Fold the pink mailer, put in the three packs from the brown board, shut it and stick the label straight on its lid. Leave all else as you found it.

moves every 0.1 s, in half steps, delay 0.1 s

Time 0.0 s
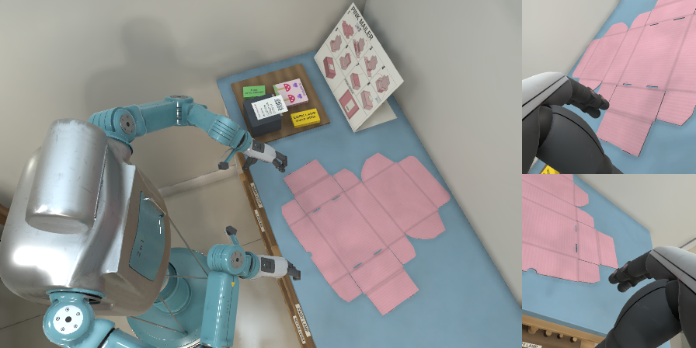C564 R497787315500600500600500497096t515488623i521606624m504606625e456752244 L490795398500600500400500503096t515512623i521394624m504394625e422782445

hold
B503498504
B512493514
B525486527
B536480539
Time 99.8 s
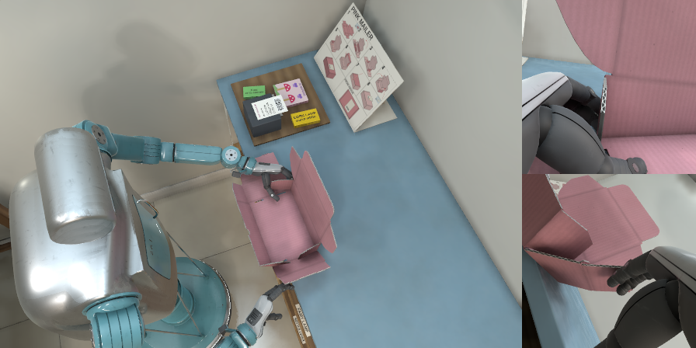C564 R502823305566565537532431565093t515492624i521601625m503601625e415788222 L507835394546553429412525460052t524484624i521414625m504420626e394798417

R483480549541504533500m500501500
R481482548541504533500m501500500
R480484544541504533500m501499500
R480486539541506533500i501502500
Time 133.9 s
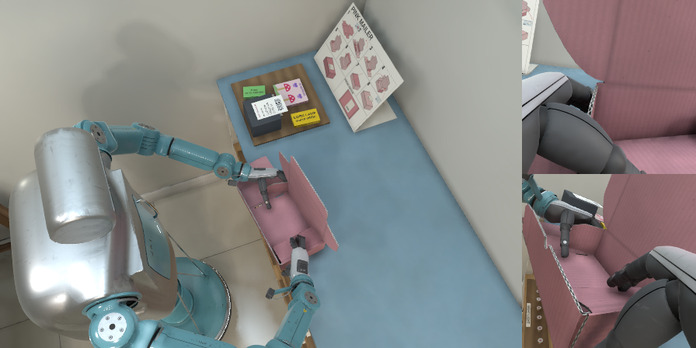C564 R509827336482592534523470593096t516492624i521601626m504605624e488744251 L505833390554552434416528454096t525511622i521404626m504394626e392794426

R510506497491478451500t500502501i500501500m500496501
R512504498491478451500t500505501
R511504500491476451500t500508502i500501500m500496501
R512502503491474453500 Li501503500
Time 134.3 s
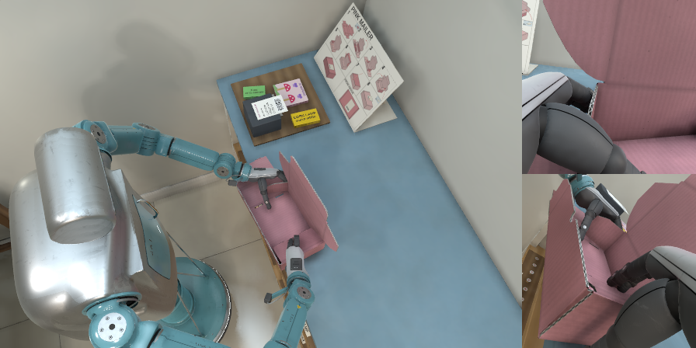C564 R513828335511595528495472596093t515495625i521602626m504604625e487743249 L505833390554552434416528453096t525511622i521403626m504394626e392794426

R515502506491474453500i500498501
R515504510490476455500t500502500
R513504510491478458500m500499500 Li500502501
R510504508492482465500
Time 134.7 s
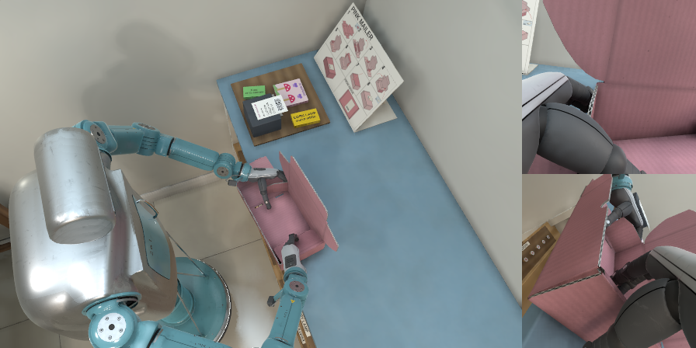C564 R516828337537589527470484594086t516500626i521602626m504600626e488743250 L505833390554552434416528454096t525510622i521404626m504394626e392794426

R508504507493486474500t500501500i500497501m500499500 Li500503501
R505504509495488479500m500499500
R503504508497490481500i500496501 Li501503500
R502506505496492483500
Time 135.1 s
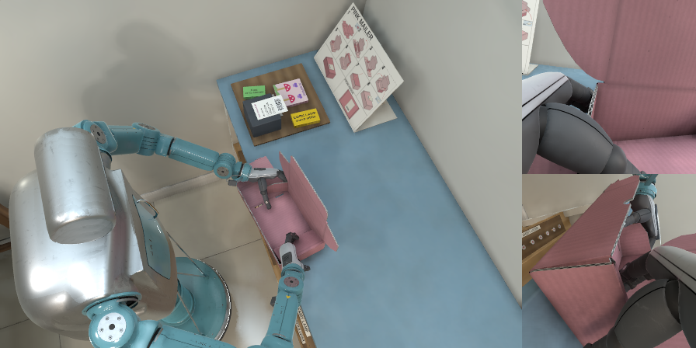C564 R518828338550582528459494591084t516501626i521600626m504599626e488743251 L505833390554552434416528453096t525511622i521404626m504394626e392794426

R502506505497492486500
R502506505498494488500m500499500
R503506503497496492500t500501500 Li500502501
R503506503
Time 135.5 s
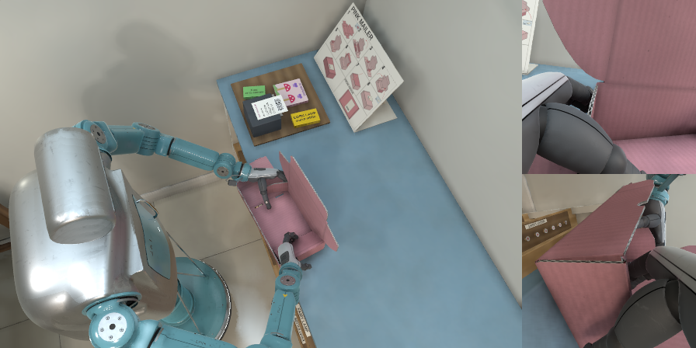C564 R518828339555578529455499589083t516501626i520599626m504599626e488744252 L505833390554552434416528454096t525510622i521404626m504394626e392794426

R504506501498498499500 Li500503501
R504508500
R504508500497500501500
R504510500497500503500
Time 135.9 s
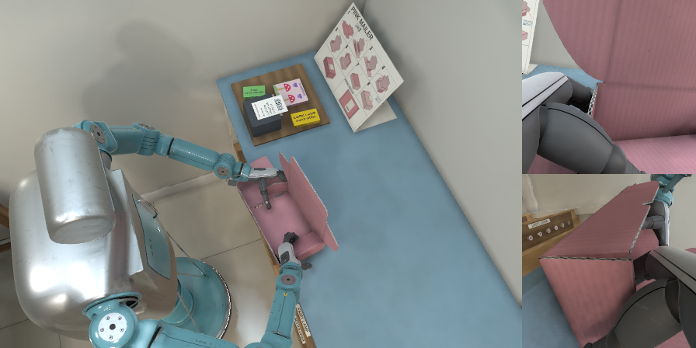C564 R518830340555578529454500589082t516502626i520599626m504599626e488745253 L505833390554552434416528453096t525511622i521404626m504394626e392794426

R504508500499500504500
R504506500499500504500t500501500i500497501m500499500
R505504498t500502500
R507504498497500501500t500503500i500495501m500498500
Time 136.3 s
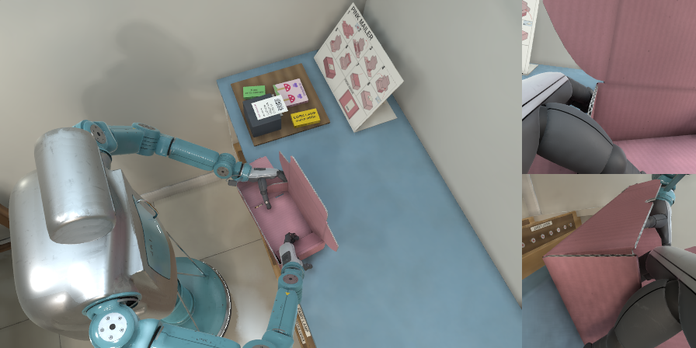C564 R519831340553580528454500589081t516503626i521600626m504598626e488745254 L505833390554552434416528453096t525511622i521404626m504394626e392794426

R509504499t500504500
R509502499499502502500t500504500i500495501m500498500
R507502498t500505500i500493501m500497500
R507502498t500506500i500492501m500497500
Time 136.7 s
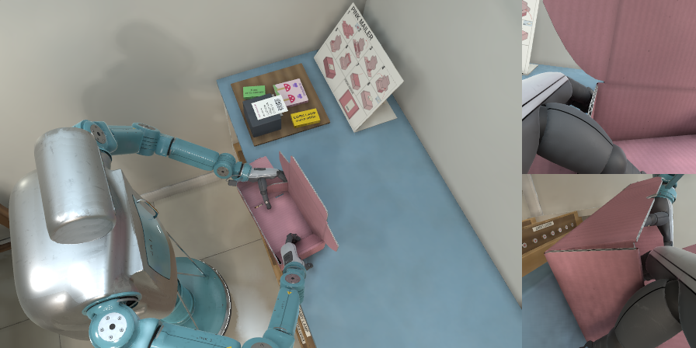C564 R520831339552581527454500589074t516508626i521598626m504596626e489745255 L505833390554552434416528453096t525511622i521404626m504394626e392794426

R507500498t500506500i500491501m500497500
R506500496t500507499i499491500m500497500
Rm500497500 Li500503500
R503502497i500494500m500497500
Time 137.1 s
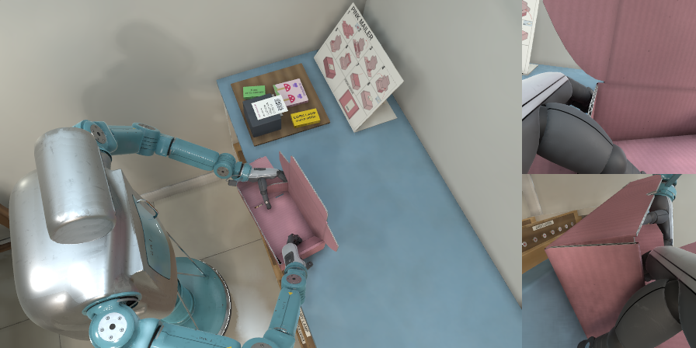C564 R521831339552581527454500589061t516515626i521590627m504592626e489745255 L505833390554552434416528453096t525511622i521404626m504394626e392794426

R503500497t500505498i500491499m500493499 Li500502500
Rt500507498i500489499m500492499 Li500503501
Rt500507498i500489498m500492499 Li500504501
R501502498t500508499i500489499m500492500
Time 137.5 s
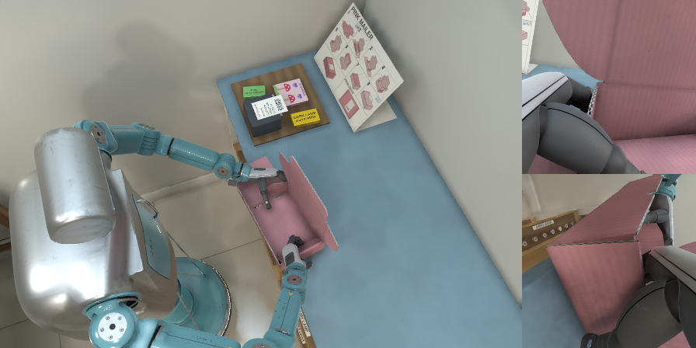C564 R521831339552581527454500589047t516522624i521583626m504584625e489745255 L505833390554552434416528454096t525511622i520405626m504394626e392794426

Rt500509499i500488499m500491500 Li500503501
Rt500510499i500488499m500492500
Rt501510497i500488498m500492499
Rt501510497i500488498m500492499 Li501503500
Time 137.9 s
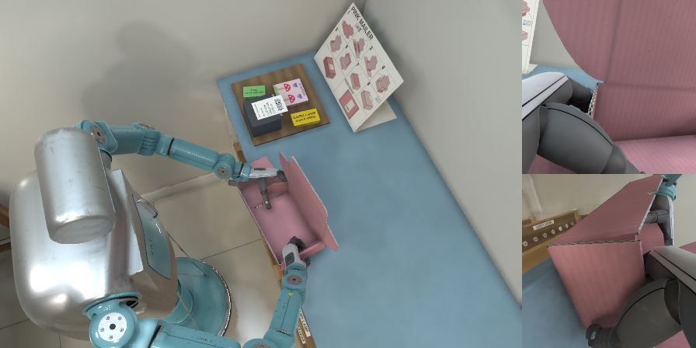C564 R521831339552581527454500589027t516532622i521575625m504574624e488745255 L505833390554552434416528453096t525511622i520404627m504394626e392794425

Rt501509498i500487498m500493499 Li501503500
Rt500508498i500487497m500494499 Li501502500
Rt500510497i499486497m500494499
Rt501512496i499485497m500494499
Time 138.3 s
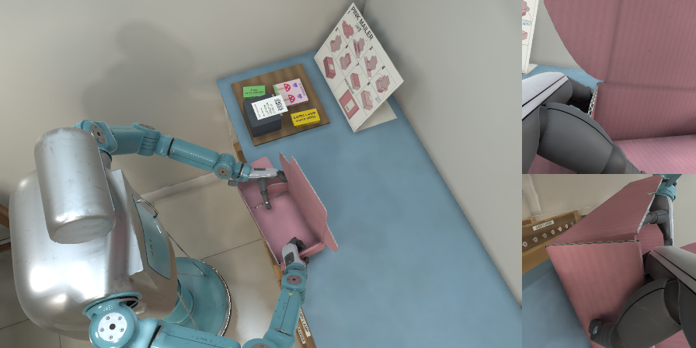C564 R521831339552581527454500589021t516535622i521572625m504570624e488745255 L505833390554552434416528454096t525511622i521405626m504394626e392794425

Rt501513496i499485497m500494499
Rt501515495i500484497m500493499 Li500502501
Rt501517494i500483496m500493498
Rt501518493i500482495m500492498 Li500503501
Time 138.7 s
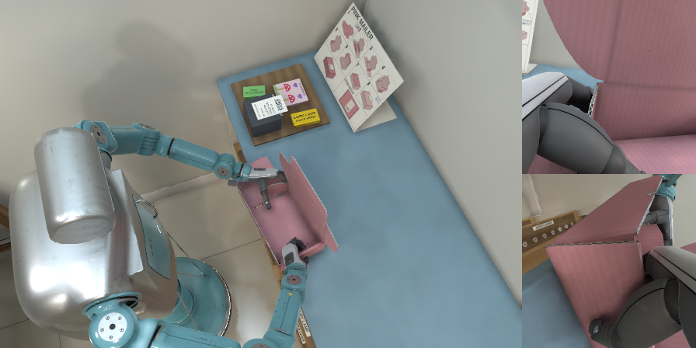C564 R521831339552581527454500589020t516535622i521571625m504569625e488745255 L505833390554552434416528454096t525511622i521403626m504394626e392794426

Rt502519493i499481495m500492498
Rt502520492i499480494m500491497
hold
Rt502523490i499480494m501490497
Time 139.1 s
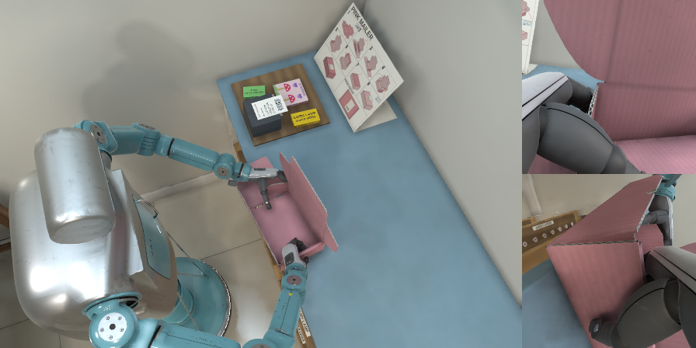C564 R521831338552581527454500589015t516537622i521568625m504566624e488745254 L505833390554552434416528453096t525511622i521404626m504394626e392794425

Rt502521491 Li499503500
hold
Rt502522490i500485495m500493498
Rt503522489
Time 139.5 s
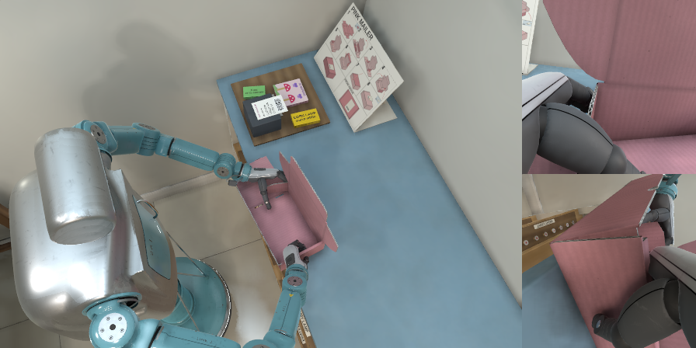C564 R521831338553581527455500589004t516542621i521560624m505561623e488745254 L505833390554553434416528454096t525511622i520405626m504394626e392794426

Rt503524488i500486495m500493498
Rt503526487i499485494m500492497 Li501502501
Rt503527486i499483494m500491497
Rt503528485i499482493m500491497
Rt504529485m500490497
Rt504530483i499481492m500490496
hold
Rt504531481
hold
Li501502500
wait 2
Li500503501
Li500502500
hold
Li500502501
Li500504501
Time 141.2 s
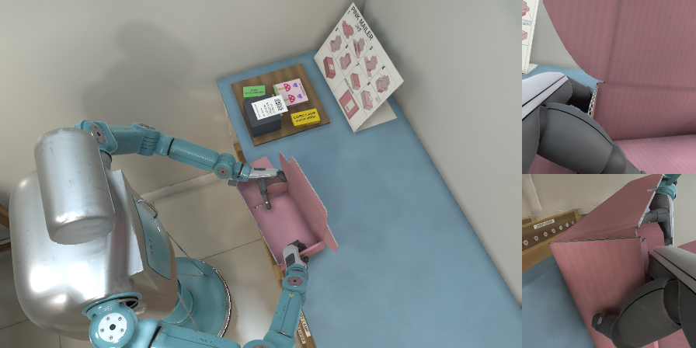C564 R521831338553581527455500589003t516542621i522559624m504560624e488745254 L505833390554552434416528454096t525511622i521405627m504394626e392794426

hold
Li501503500
Li501502501
Li501502501
Li500503501
Rt504531482m501489495 Li500503500
hold
hold
Li500502501
Li500501500
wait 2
Li500503501
Li500504501
hold
Li501503501
Li501503501
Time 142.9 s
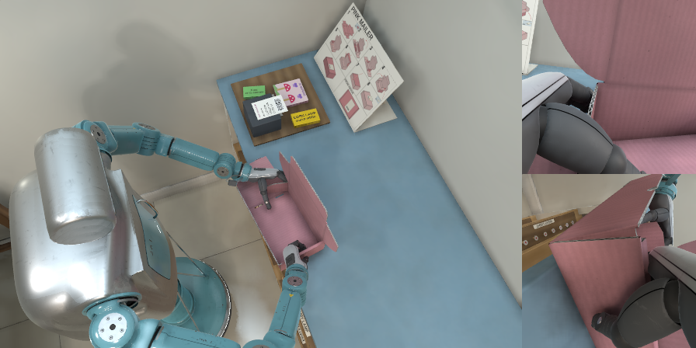C564 R521831338553581527455500589003t517542621i522559624m505560624e488745254 L505833390554552434416528453096t525511622i521405627m504394626e392794426

hold
Li501503500
Li500502500
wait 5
Li501502501
hold
Li501504501
Li500504501
R496504505501498496500
R496510505506498490500t505532481
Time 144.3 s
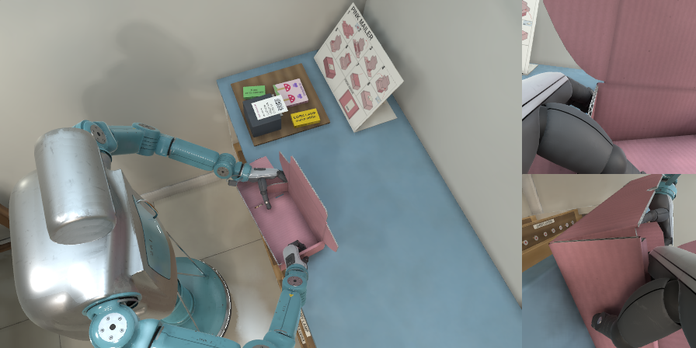C564 R521831338554580527454500589003t517542621i522559624m505560624e488745254 L505833390554552434416528453096t525511622i521404627m504394626e392794426

R495514502508500484500 Li500503500
R496518500506500485500
R497520503497500486500 Li501502500
R496522505488498487500t504530483i498479490 Li501502501
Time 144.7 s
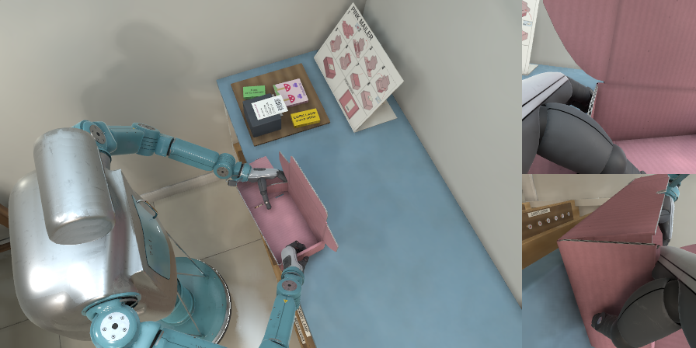C564 R521831338562573529455502589003t517542621i522559624m505560624e486750250 L505833390554552434416528454096t524510622i520404626m504394626e392794426

R496524505 Li501503501
R497524503501498498500
R498524499511498504500 Li501504501
R498524499520498510500
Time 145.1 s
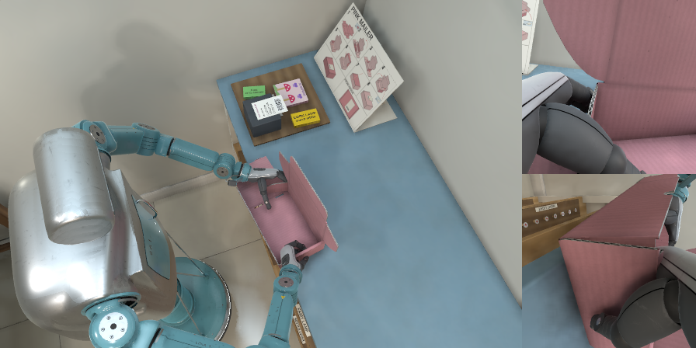C564 R521831338563572530455503589003t517540622i526558623m505558624e486751250 L505833390554552434416528453096t525510622i521404626m504394626e392794426

R498524499
R497524501493496495500
R497524501483496489500
R497522501484496492500
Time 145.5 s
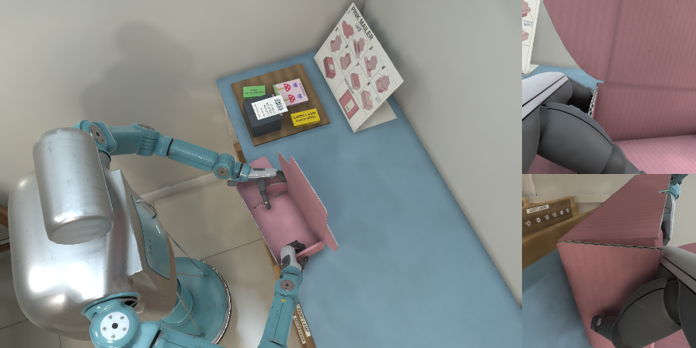C564 R521832338563572528456504590003t516540622i526557623m505558624e487749251 L505833390554552434416528453096t525511622i521404627m504394626e392794425

R498518499494496500500 Li500502500
R499512497507496509500
R500510496511498511500
R499510497506498507500
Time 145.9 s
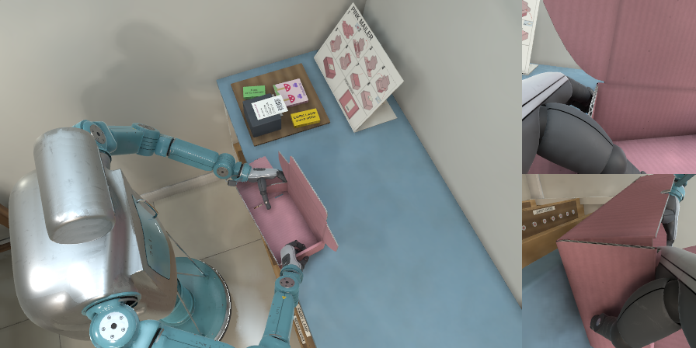C564 R521831338561574530455501589003t517540622i526557623m505558624e486750250 L505833390554552434416528453096t525511622i521405626m504394626e392794425

Li500502501
hold
hold
Li500502500
Li501501500
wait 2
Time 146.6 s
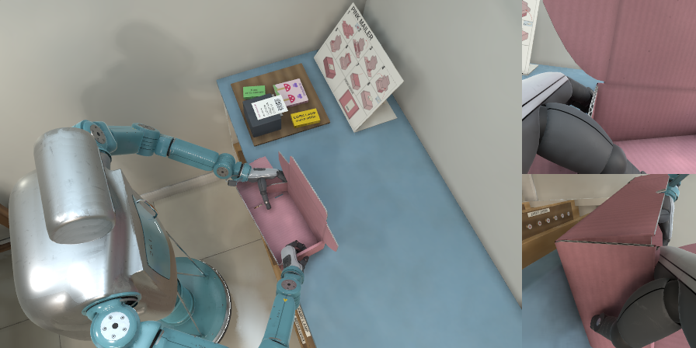C564 R521831338560574530455500589003t517540622i526557623m505558624e486750250 L505833390554552434416528453096t525511622i521404626m504394626e392794425

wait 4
Li500501500
Li499500500
hold
hold
Li501501500
hold
hold
Li501501500
Li500502501
hold
Li500502501
Li500502500
hold
Li500501500
hold
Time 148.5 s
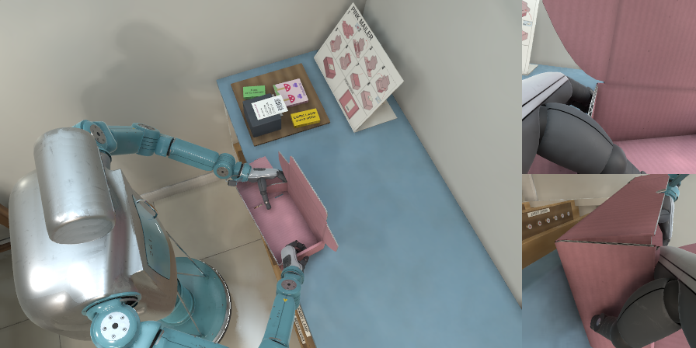C564 R521831338560574530455500589003t517540622i526557623m505558624e486750250 L505833390554552434416528454096t525511622i521404627m504394626e392794426

Li500501500
Li501501500
hold
Li501502501
hold
Li500502501
Li500502500
hold
Li500501500
hold
Li500501500
Li500501500
hold
hold
hold
Li500501500
hold
hold
Li500502501
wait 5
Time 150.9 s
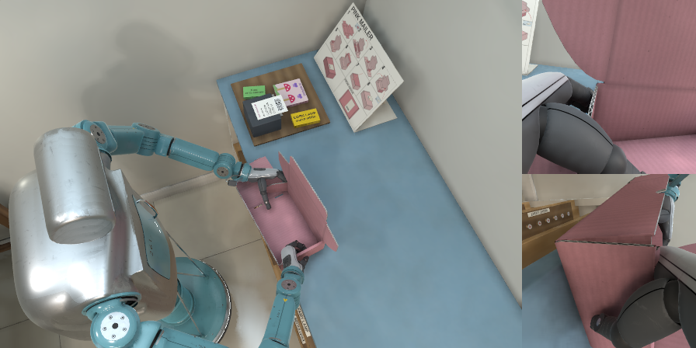C564 R521831338560574530455500589003t517540622i526557623m505558624e486750250 L505833390554552434416528454096t525511622i520405626m504394626e392794426

hold
Li500502500
Li500501500
hold
Rm500490495 Li500501500
hold
hold
hold
hold
hold
hold
hold
hold
hold
hold
Li501502501
hold
hold
hold
hold
Li500502500
hold
Li500501500
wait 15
Li500501500
hold
hold
hold
hold
hold
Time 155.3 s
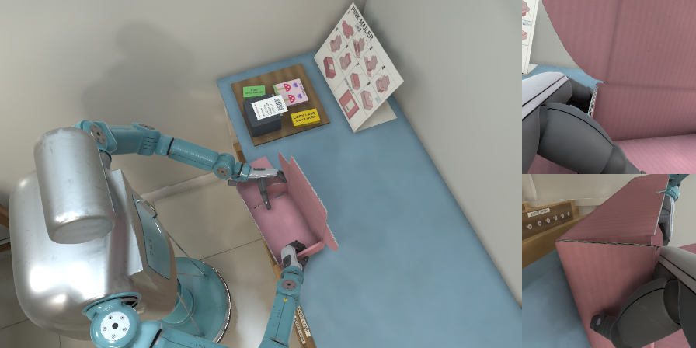C564 R521831338560574530455500589003t517540622i526557623m505558624e486750250 L505833390554552434416528454096t525511622i521404627m504394626e392794426

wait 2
Li500502500
Li500502501
hold
Rt505531483m500489494
R498510499499498502500t504527487i494484493m500491495
R500508500499498504500t503520491i494488495m500494496
R502506501t502514495i495492497m500496498 Li500502500
R504504501499498504500t502509497i498494498m500496498
R503502503t502506498i500496499m500497499 Li500501500
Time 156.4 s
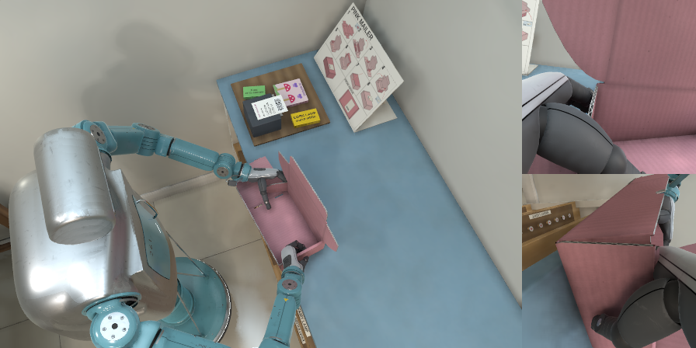C564 R521832338559575530454500589004t516540622i521559624m505559624e486749251 L505833390554552434416528453096t525511622i521405627m504394626e392794425

R505502504499498502500t501501500i501499500m500499500
R505500504499498502500t500500499i501500500m500501500
Rt500500499i500501500
Rt500500499
